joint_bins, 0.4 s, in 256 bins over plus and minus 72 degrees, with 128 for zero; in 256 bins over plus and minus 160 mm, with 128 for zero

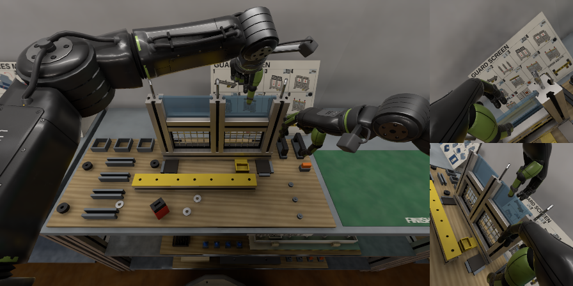R joints 76 74 -77 123 77 -45 17, 451 -216 229, 11 15 -98, 80 57 18, 57, tips 15 11 124, 23 83 125, 6 83 125, -10 40 66, -21 39 60. L joints 101 0 -91 72 65 -78 71, 570 -98 300, 1 -2 -100, -100 7 -1, 35, tips 15 -22 125, 24 -72 126, 7 -72 126, -10 -41 62, -22 -39 57. Torso joints 460. Base. Head 0 49. Camera 102 -3 626, 66 0 -75, 0 -100 0

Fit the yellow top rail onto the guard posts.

121 102 120 136 77 98 194 154 128 128 128 128 128 128 128 128 128 128 128 128 128 128 128 136 147 131 163 134 117 142 156 128 130 128 128 126 128 128 126 128 128 128 130 128 128 130 128 128 128 128 128 128
